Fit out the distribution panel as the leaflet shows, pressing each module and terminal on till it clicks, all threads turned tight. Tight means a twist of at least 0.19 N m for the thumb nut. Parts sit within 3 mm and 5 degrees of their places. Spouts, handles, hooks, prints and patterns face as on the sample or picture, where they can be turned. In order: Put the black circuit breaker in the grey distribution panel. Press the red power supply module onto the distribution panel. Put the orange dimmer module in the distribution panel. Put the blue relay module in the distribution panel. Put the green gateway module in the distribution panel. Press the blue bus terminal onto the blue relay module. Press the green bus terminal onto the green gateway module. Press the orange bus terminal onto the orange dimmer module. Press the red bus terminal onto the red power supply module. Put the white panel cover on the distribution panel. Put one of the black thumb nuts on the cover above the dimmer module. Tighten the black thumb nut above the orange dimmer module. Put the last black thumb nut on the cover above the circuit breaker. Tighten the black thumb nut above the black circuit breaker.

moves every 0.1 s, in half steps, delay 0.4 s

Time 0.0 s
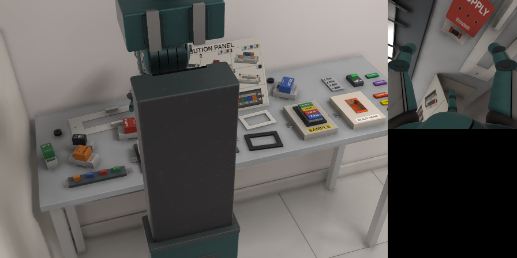C540 R455774602500600500474500597148t500416653i573542653m427542653e464691560

hold
R504502502502512500500t500506500i495497500m505497500
R508504503504528498500t500512500i490494500m510494500
R514508505504544496500t500511500i490494500m510494500
R518508505504556494500t500509500i491495500m509495500
R520506503500562494500t500506500i491495500m509495500
R522506498498564496500t500505500i491495500m509495500
R520504495496564496500t500505500i491495500m509495500
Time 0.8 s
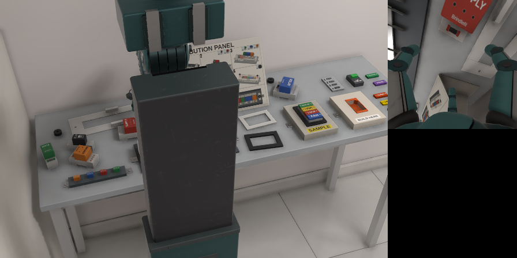C540 R457775603502600502491498600130t500426653i564537653m436537653e466692559

R519504489494564494500t500507500i491495500m509495500
R519502491496562496500t500508500i491495500m509495500
R525506490500562498500t500508500i490494500m510494500
R531508490510556501500t500508500i490494500m510494500
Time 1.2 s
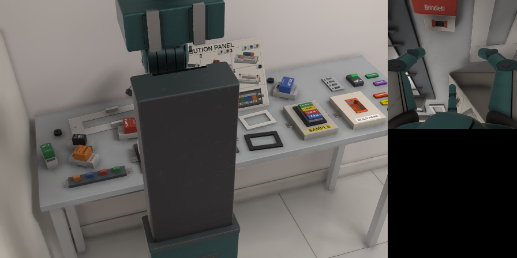C540 R461776603506600499535499594110t500434653i554531653m446531653e471694559

R537508487518546503500t500508500i491495500m509495500
R539504481524540502500t500508500i496497500m504497500
R536490469526540502500t500508500i496498500m504498500
R533476455526540504500t500502500
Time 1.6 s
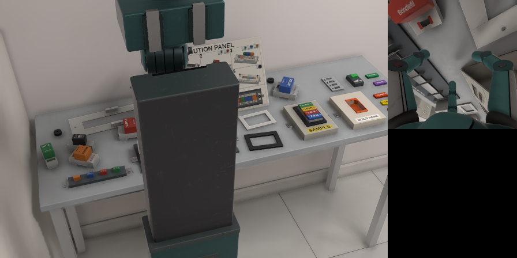C540 R466777601506600496571498570087t500443653i542525653m458524653e477704551

R536466443527538506500t500509498i485492496m515492496
R547462428529536506500t500504500i499500500m501500500
R558464419529534506500t500505500i502501500m498501500
R570472417526530504500
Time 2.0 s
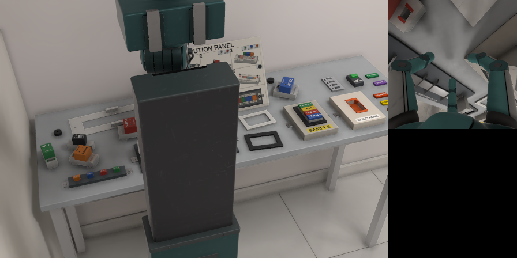C540 R473775595505599512588490546072t500452653i537521653m463521653e482719530

R576478418524526502500
R574480416524524500500
R572480416524524498500
R578488420526526498500
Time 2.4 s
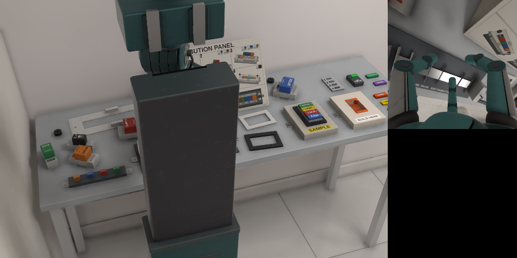C540 R484768580506595529597488521065t500457653i535520652m465520652e483728504

R579494426526526498500
R569498435524526496500
R554496446520522495500
R539496461514516495500
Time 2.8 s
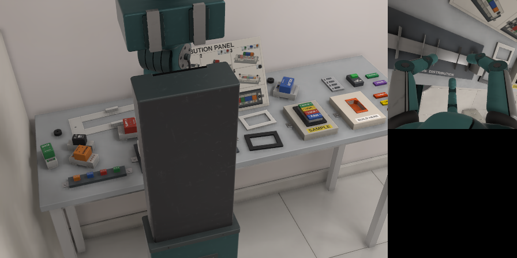C540 R499764563512589544599486501067t500458653i536521652m464521652e475728484

R524498476508510495500
R511500491504506498500
R504500498
hold
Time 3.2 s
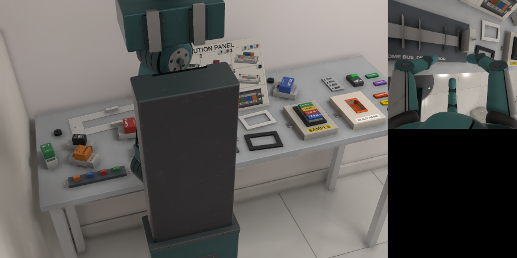C540 R511763551521581554598486484067t500458653i536521652m464521652e464727479

hold
R500498500
R500486500e500486500
R500474500e500472500
R500468500e500464500
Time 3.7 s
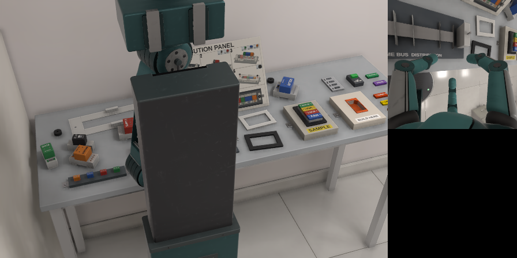C540 R512763550523580555597485481067t500458653i536521652m464521652e462726479

R500476500e500474500
hold
hold
hold
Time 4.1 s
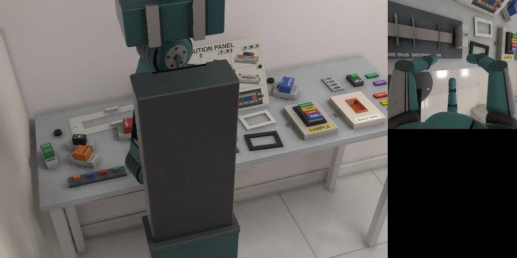C540 R512758550523580555597485481067t500458653i536521652m464521652e462722479

hold
hold
B500500503
B501500508
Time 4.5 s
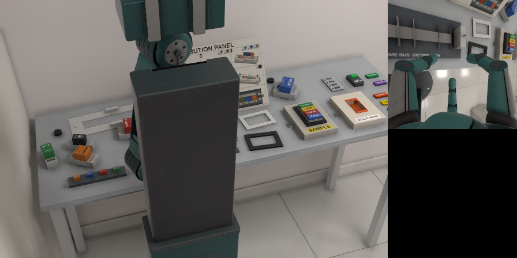C540 R512757550523580555597485482067t500458653i536521652m464521652e462720479

B503500515
B504500523
B505500530
R498500502 B505500537
R498500500 B507500543
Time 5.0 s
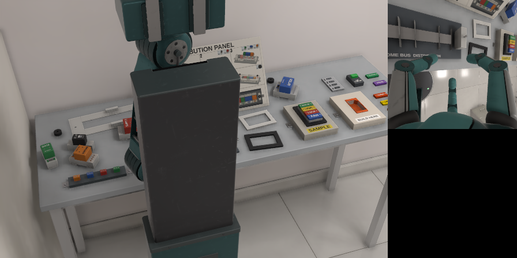C540 R511757551522580556597485483067t500458653i536521652m464521652e462720479

B508500549
B509500555
B509501561
B510501566
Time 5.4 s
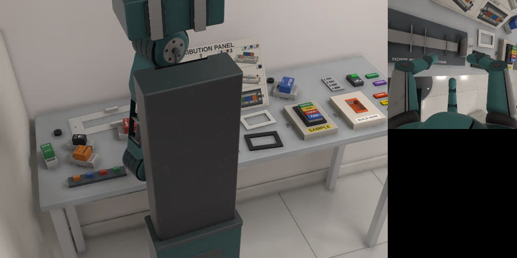C540 R502757555516580557599485493067t500458653i536521652m464521652e461720479

R498500500 B511501570
B512501574
B512501578
R500500500500498500500 B513501581
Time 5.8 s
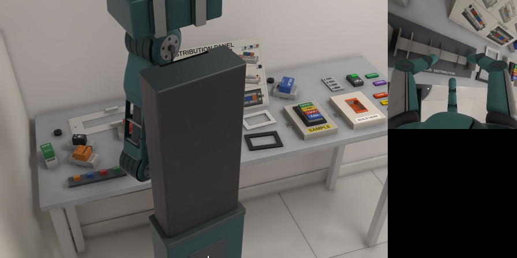C540 R486757560506580559598485510067t500458653i536521652m464521652e458720478

B513501585
B514501587
B514501589
B514501589
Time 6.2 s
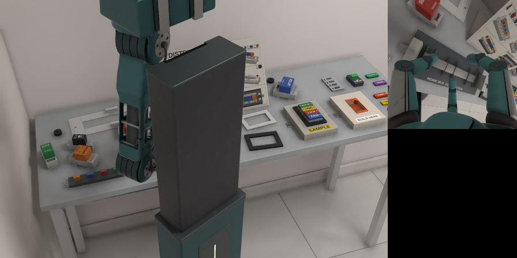C540 R465757563493580559594485532067t500458653i536521652m464521652e456720477

B514501591
B514501590
B514501590
B514501589
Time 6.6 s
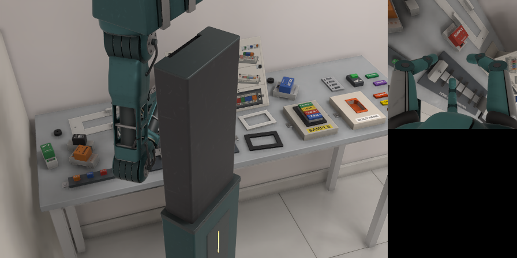C540 R440757561478580555583485554067t500458653i536521652m464521652e453720475

B514501587
B513501584
B513501582
B512501578
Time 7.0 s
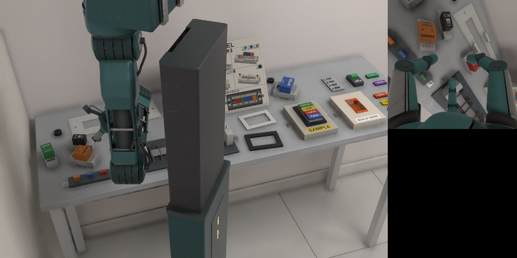C540 R417757552465580548566485573067t500458653i536521652m464521652e451720472

B512501574
B511501569
B510501565
B509501559
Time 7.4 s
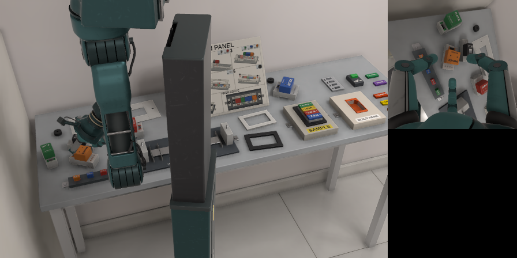C540 R398757539455580539547485587067t500458653i536521652m464521652e450720469

B508501554
B508501547
B507501542
B506501535
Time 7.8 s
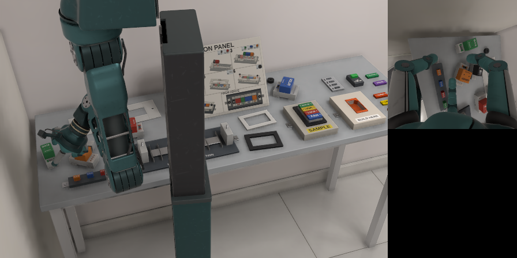C540 R385757525448580529530485594067t500458653i536521652m464521652e449720467

B504501528
R500500502500502500500 B503501521
B502501514
B501501507
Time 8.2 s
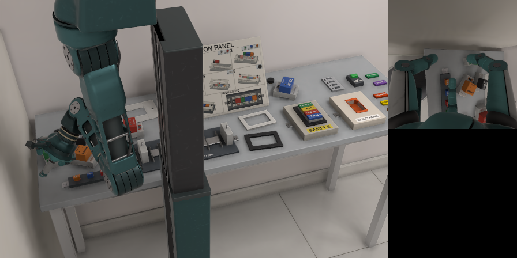C540 R378757515445580523518485597067t500458653i536521652m464521652e449720465

B495501502
B482501500
B465501501
B451500505
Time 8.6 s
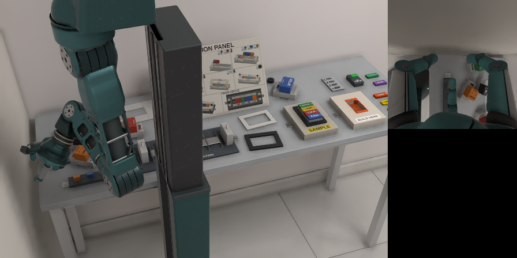C540 R376757512444580521515485598067t500458653i536521652m464521652e449720464

B443500506
R512496503 B441500505
B446500503
B456500504
